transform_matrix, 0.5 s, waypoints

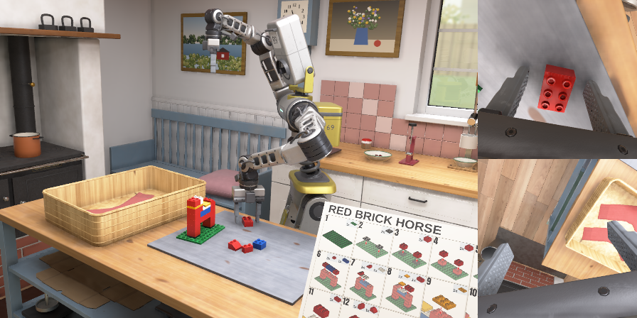R 399 -63 536, 0 0 -100, 0 100 0, 110. L 266 320 26, 0 0 -100, -99 -13 0, 64. Base. Camera 393 1793 618, -6 -97 -24, -100 5 3
right matrix: -1.000 0.001 0.001 0.399 0.001 1.000 0.001 -0.063 -0.001 0.001 -1.000 0.536; gripper: 0.110
left matrix: 0.132 -0.991 -0.001 0.266 -0.991 -0.132 -0.002 0.320 0.001 0.001 -1.000 0.026; gripper: 0.064
base: 0.000 0.000 0.000

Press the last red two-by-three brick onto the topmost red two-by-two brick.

left matrix: 0.132 -0.991 0.000 0.266 -0.991 -0.132 -0.002 0.320 0.001 0.001 -1.000 0.027; gripper: 0.000
